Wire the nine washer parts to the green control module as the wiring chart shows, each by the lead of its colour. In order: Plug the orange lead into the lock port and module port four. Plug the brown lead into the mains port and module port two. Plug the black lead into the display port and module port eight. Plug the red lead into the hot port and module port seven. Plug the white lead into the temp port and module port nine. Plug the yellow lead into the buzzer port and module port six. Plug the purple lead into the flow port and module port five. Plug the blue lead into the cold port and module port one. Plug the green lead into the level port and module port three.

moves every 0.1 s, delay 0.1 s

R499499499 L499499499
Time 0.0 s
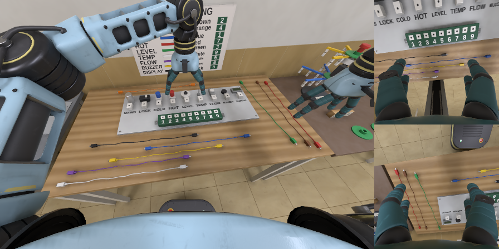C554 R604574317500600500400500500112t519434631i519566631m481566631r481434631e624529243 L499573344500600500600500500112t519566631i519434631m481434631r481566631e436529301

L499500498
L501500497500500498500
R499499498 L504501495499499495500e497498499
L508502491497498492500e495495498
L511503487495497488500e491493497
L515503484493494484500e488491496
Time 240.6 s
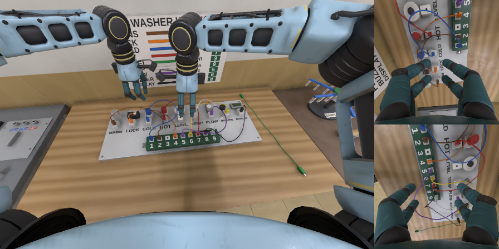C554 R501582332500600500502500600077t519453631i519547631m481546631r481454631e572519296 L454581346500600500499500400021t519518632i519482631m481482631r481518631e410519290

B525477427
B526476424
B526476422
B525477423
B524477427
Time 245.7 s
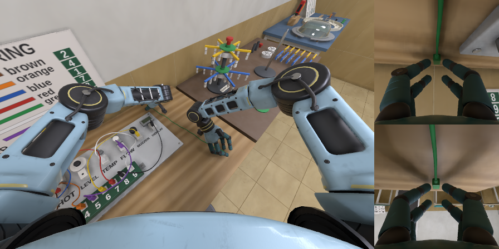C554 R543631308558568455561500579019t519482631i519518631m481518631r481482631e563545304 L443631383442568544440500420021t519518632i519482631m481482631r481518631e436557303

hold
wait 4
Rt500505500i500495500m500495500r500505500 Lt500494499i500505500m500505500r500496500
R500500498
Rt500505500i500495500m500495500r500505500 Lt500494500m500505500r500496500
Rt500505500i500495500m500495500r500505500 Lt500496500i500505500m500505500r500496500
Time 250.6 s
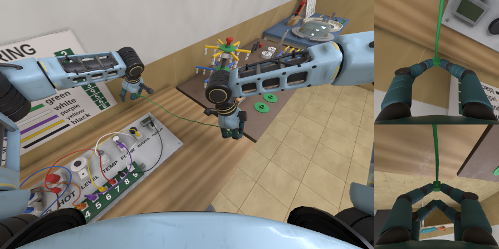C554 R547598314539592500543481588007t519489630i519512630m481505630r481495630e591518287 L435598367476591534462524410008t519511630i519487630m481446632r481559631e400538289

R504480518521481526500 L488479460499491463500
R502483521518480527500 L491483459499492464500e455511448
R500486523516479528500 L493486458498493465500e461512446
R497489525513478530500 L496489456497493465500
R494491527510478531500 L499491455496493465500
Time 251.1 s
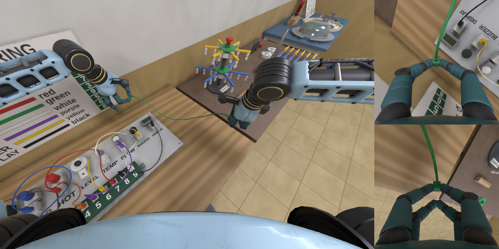C554 R546591324494595531525471592007t519489630i519512630m481505630r481495630e615527269 L432591350521592533489535407008t519511630i519487630m481446632r481559631e380543267

R490494529506478532500 L504495453494493465500
R483497531502478533500i500465475 L511498453493493465500
R471501532498480533500 L524501452491493467500
R458503532494482531500e483509534 L537503454490492470500
R444503530490486523500 L551502457487492478500
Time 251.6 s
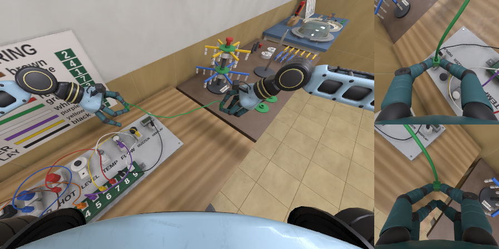C554 R536590337443579522507478597007t519489630i519512630m481505630r481495630e618537269 L440590330559575529515525404008t519511630i519487630m481446632r481559631e373549246

R435502526487490514500 L560501463485493486500
R431500520486495507500 L563500471485496493500
R434500514486498504500e449499547 L562499479486498497500
R443499509490500502500e455497535 L554499484489500499500e508492540
R455499505493500501500 L544498488493500499500e510491534
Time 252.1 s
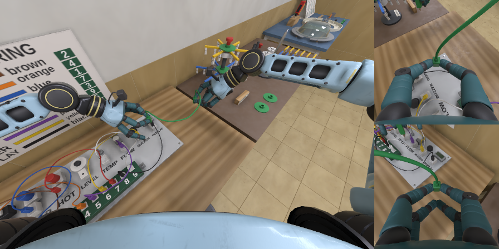C554 R509590346432573502500497600007t519489630i519512630m481505630r481495630e599536290 L465590318566573518524503403008t519511630i519487630m481446632r481559631e375548253

R471499502 L528499492
hold
L505499498
hold
hold
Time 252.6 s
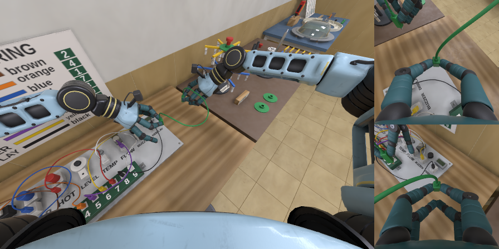C554 R502589347432573500500500600007t519489630i519512630m481505630r481495630e593536294 L472590316567573516524500403008t519511630i519487630m481446632r481559631e377546259

hold
Rt499521490
hold
B500500501
B499501507
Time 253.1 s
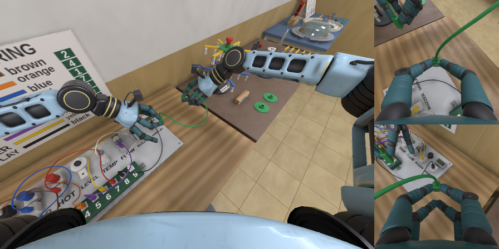C554 R502590347432573500500500600007t518488630i519512630m481505630r481495630e593536294 L472590316567573516524500403008t519511630i519487630m481446632r481559631e377546259

B497503517
B495505529
B493507540
B492509550
B491510558
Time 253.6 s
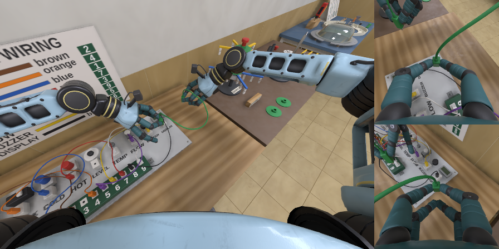C554 R502590347432573500500500600007t518488630i519511630m481505630r481495630e593536294 L472590316567573516524500403008t519511630i519487630m481446632r481559631e376546258

B489511565
B488512571
B487513575
B487513577
B487513577
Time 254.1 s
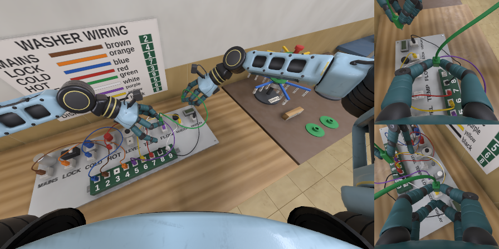C554 R502590347432573500500500600007t518488630i519511630m481505630r481495630e594536294 L472590316567573516524500403008t519511630i519487630m481446632r481559631e377546258

B487513575
B487512572
B488511567
B490510560
B492509552
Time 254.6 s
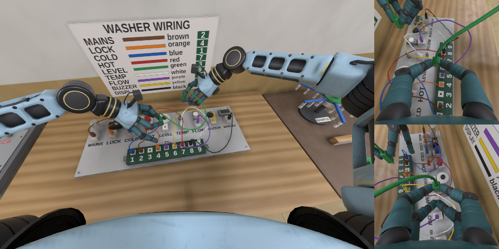C554 R502589347432573500500500600007t518488630i519511630m481505630r481495630e594536294 L472590316567573516524500403008t519511630i519487630m481446632r481559631e377546259

B493508543
B494506533
B496504521
B499501510
R502500499t501522489i499466476
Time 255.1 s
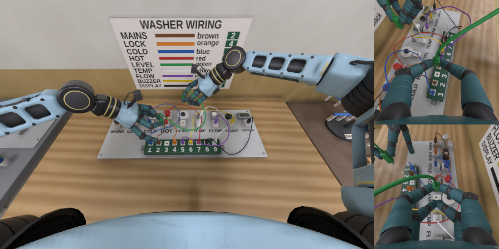C554 R502589347432573500500500600007t518488630i519511630m481505630r481495630e594536294 L473590316567573516524500403008t519511630i519487630m481446632r481559631e377546259

hold
Ri499466476
Ri499466476
Ri499466476
Ri499466476
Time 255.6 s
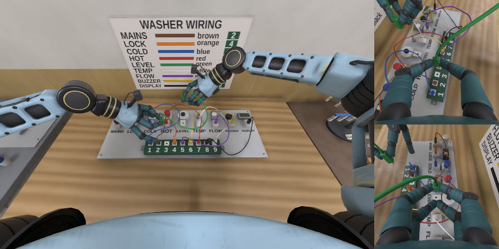C554 R502590347432573500500500600007t519488630i519511630m481505630r481495630e594536294 L472590316567573516524500403008t519511630i519487630m481446632r481559631e377546259

Ri499466476
Ri499466476
Ri499466476
Ri499466476
Ri499466476
Ri499466476
R500504499i499466476 L501504498
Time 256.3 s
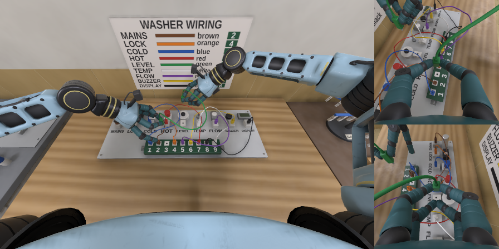C554 R502590347432573500500500600007t519488630i519511630m481505630r481495630e593536294 L472590316567573516524500403008t519511630i519487630m481446632r481559631e377546259

R499515498498500500500i499466476 L500515497
R498530497497500500500i499466476 L500530496
R498545497497499501500i499466476 L499544497500499501500
R499551497498500501500i499466476e494527507 L499550497
R500546497i499466476e492522507 L500545497
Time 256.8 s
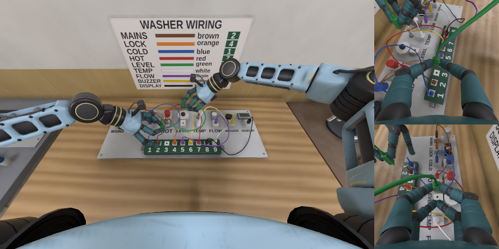C554 R501603346431572497499504600007t519488630i519511630m481505630r481495630e592544296 L472604316566573516524500403008t519511630i519487630m481446632r481559631e377550259

R501534498499500500500i499466476 L500533497
R501518498i499466476 L500519497
Ri499466476
Rt500523487i500467479
R500500499
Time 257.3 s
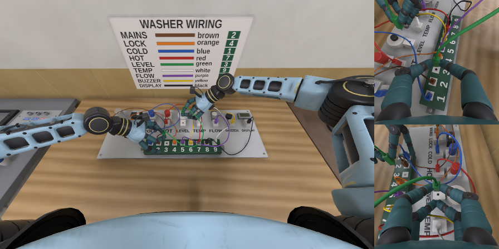C554 R501612346431572496499505600007t519488630i519512630m481505630r481495630e591547297 L472612315566573517524500403008t519511630i519487630m481446632r481559631e377552260

hold
hold
hold
hold
hold
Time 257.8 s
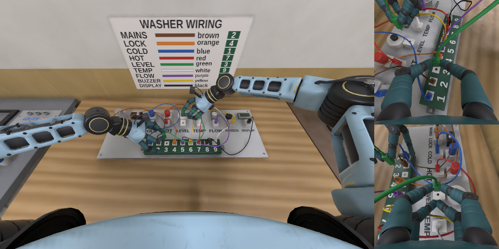C554 R501612346431572496499505600007t519488630i519512630m481505630r481495630e590547297 L472612315566573517524500403008t519511630i519487630m481446632r481559631e377552260

hold
hold
hold
hold
hold
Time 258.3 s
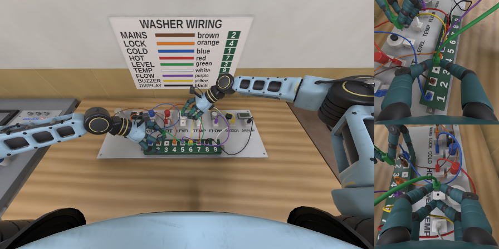C554 R501612346431572496499505600007t519489630i519512630m481505630r481495630e590547297 L472612315566573517524500403008t519511630i519487630m481446632r481559631e377552260

R502509499501500500500 L501500499
R503518499502500499500 L501501499
R502525499 L501503500
R500527499502500499500 L501506500
R499523499 L500510499501500500500
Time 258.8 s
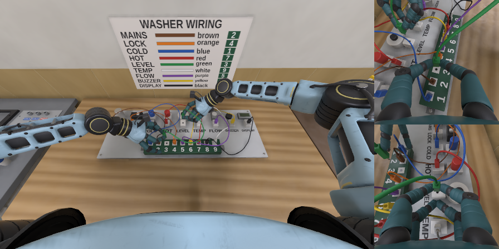C554 R501619346432573497499503600007t519489630i519512630m481505630r481495630e590551297 L472613315566573517524500403008t519511630i519487630m481446632r481559631e377552261

R500518499 L500514499
R501512498 L500519499501500499500
R501509498 L501523499e503502508
R500507499 L500521499501499500500e503504506
R500506499 L500517499e503503506
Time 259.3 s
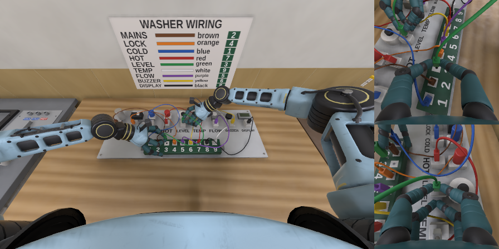C554 R501625346432573498499502600007t519489630i519512630m481505630r481495630e589554298 L472622315567572518525501403008t519511630i519487630m481446632r481559631e378554263

R500506498 L500513499
R500506498 L501510499
R500508499500500500500 L501507500500500500500
R500509499 L501505500
R499511498 L500506500
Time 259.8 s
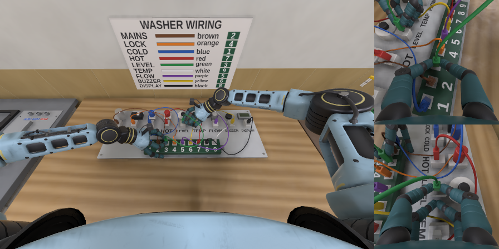C554 R501627346431573499500502600007t519489630i519512630m481505630r481495630e588556298 L472626316566572518525502403008t519511630i519487630m481446632r481559631e379555265

R499512498 L500507500
R499511498 L501508500
L501509500
R500505499 L501511500
R500502499 L501511500
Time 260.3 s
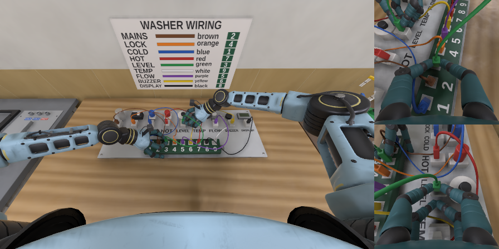C554 R501628347431572499500501600007t519489630i519512630m481505630r481495630e588557299 L472628316567572519525502403008t519511630i519487630m481446632r481559631e379556266

L501509500
R500502499 L501507500
L501504500
L501501500
hold
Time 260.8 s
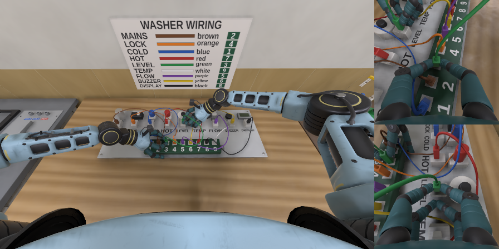C554 R501628347431573499500502600007t519489630i519512630m481505630r481495630e588557298 L472628316567572519525502403008t519511630i519488630m481446632r481559631e379556265

L501501500
hold
hold
R501501499t499519491i500471483m500474482r500527481 L501500500500500500500t500519501i500485500m500513499r500481500
R501499499500500500500t499502498i500491495m500495495r500505495 L501499500t499544499i500452497m500504499r500490500
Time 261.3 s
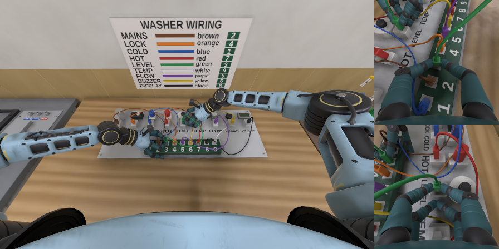C554 R501628346431573499500502600007t519489630i519512630m481505630r481495630e588556298 L472628316567572519525502403010t519513630i519487630m481449632r481556631e379556265

R501498499t499481501i500516501m500523501r500477501 L501498499t499549497i500445495m500502499
R501497499501500499500t500478501i500526501m500532501r500468501 L501496499t500527498i500466497
R502491499501500496500t500475501i500529501m500530502r500470502 L500490499500501504500t500503500i500494500
R502484499501500491500t500487500i500517500e493474505 L498484499499503509500t500493502i500508503
R505476498500500483500t500495500i500506500e484457507 L494476500498505517500
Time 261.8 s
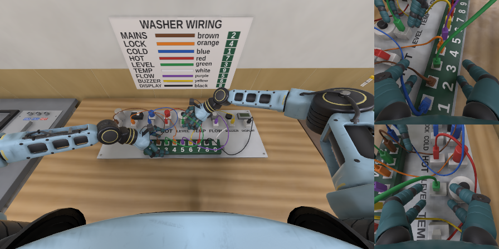C554 R501625346434575499500501600059t519462631i519538631m481535631r481465631e588553298 L472625315564575517524502403091t518552631i519445630m481451631r481550631e379555264

R510470498500499474500 L490470501496508526500i500505501
R517465499501500468500 L484465501495509532500e515472527
R522463500501500464500 L479463501494510536500e520467532
R527460500501500462500e465455498 L475460501494511538500
R531458500501500463500e470464495 L471458501494511538500
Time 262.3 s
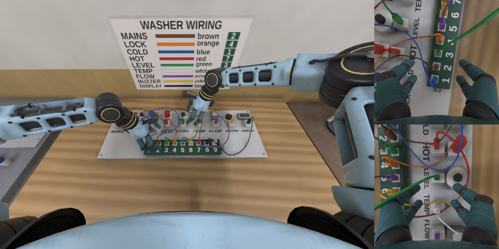C554 R509612346473596499499500600060t519462631i519538631m481538631r481462631e577529299 L464612316527596505509503400083t518550631i519450631m481451631r481549631e385544274

R537450500501500471500e487467490 L464450501496508529500
R540443499501500482500e504469485 L461443501497505518500
R532435498500500491500e511472483 L469435503498502509500
R519431497e508475484 L482432508
R508433498e501479487 L493434517
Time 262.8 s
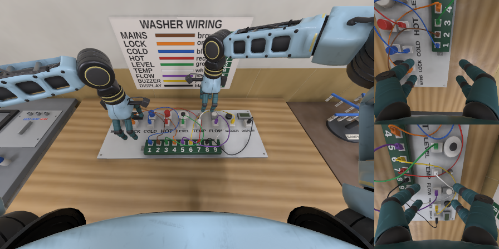C554 R523587346499600501500499600060t519462631i519538631m481538631r481462631e577515293 L449587318501600501501501400083t518550631i519450631m481451631r481549631e386533273

R503440498e496483490 L499439525
R501447499e494486492 L500446530
R501454498 L501453529
R500469498 L501468520
hold
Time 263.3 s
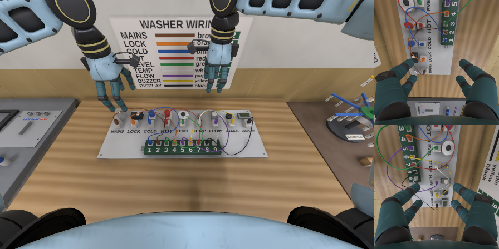C554 R524565345500600500500500600060t519462631i519538631m481538631r481462631e576509288 L449565329500600500501500400083t518550631i519450631m481451631r481549631e393525278

R500495498
hold
hold
hold
hold
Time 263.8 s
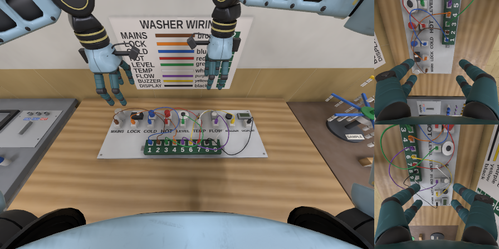C554 R524564345500600500500500600060t519462631i519538631m481538631r481462631e576509288 L449564330500600500501500400083t518550631i519450631m481451631r481549631e394524278

hold
hold
hold
hold
hold
